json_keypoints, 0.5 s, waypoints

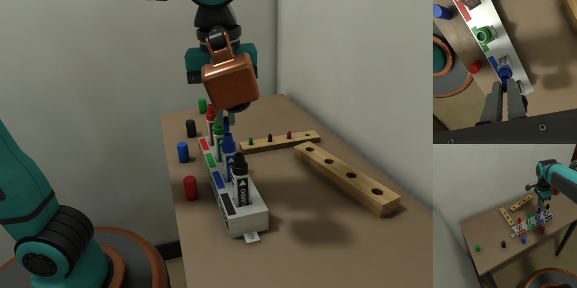R 452 -210 175, 0 0 -100, 91 -40 0, 9. Camera 266 -667 402, 29 82 -49, 92 -38 -9
{"arm": {"points": [452.1, -210.0, 294.9, 438.7, -204.3, 174.9, 464.8, -215.8, 174.9]}}

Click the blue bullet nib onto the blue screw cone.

{"arm": {"points": [451.9, -209.9, 274.3, 442.5, -206.0, 154.3, 460.8, -214.1, 154.3]}}
